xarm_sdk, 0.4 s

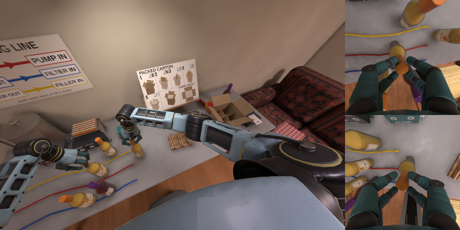R 481 68 227, -2 17 -99, 5 -98 -17, 18, tips 19 -16 131, 19 18 131, -19 17 131, -19 -18 131. L 452 316 228, -3 -17 -98, -12 -98 18, 16, tips 19 16 131, 19 -16 131, -19 -16 131, -19 16 131. Base. Head -23 52. Camera 124 -27 832, 57 -24 -79, -39 -92 0
right.set_servo_cartesian([481.1, 68.5, 227.3, -170.4, 0.5, 3.0])
right.set_gripper_position(137)
right.move_thumb(18.6, -16.5, 131.0)
right.move_index(18.6, 17.7, 130.8)
right.move_middle(-18.6, 16.7, 130.9)
right.move_ring(-18.6, -17.6, 130.7)
left.set_servo_cartesian([452.0, 315.7, 228.4, 169.8, 0.2, -7.3])
left.set_gripper_position(121)
left.move_thumb(18.7, 15.7, 131.1)
left.move_index(18.6, -16.3, 130.7)
left.move_middle(-18.6, -16.0, 131.0)
left.move_ring(-18.6, 15.5, 131.0)
base.move(0.0, 0.0, 0.0)
head.move(-23.2, 51.7)

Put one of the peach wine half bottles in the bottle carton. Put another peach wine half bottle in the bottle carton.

right.set_servo_cartesian([481.5, 68.3, 222.8, -170.3, 0.3, 3.0])
right.set_gripper_position(38)
right.move_thumb(18.6, -8.4, 131.0)
right.move_index(18.6, 11.6, 130.8)
right.move_middle(-18.6, 9.1, 130.9)
right.move_ring(-18.6, -11.5, 130.7)
left.set_servo_cartesian([451.5, 315.9, 223.5, 169.9, 0.2, -7.3])
left.set_gripper_position(48)
left.move_thumb(18.7, 7.7, 131.2)
left.move_index(18.6, -15.5, 130.7)
left.move_middle(-18.6, -8.4, 131.0)
left.move_ring(-18.6, 7.8, 131.1)
base.move(0.1, 0.1, 0.0)
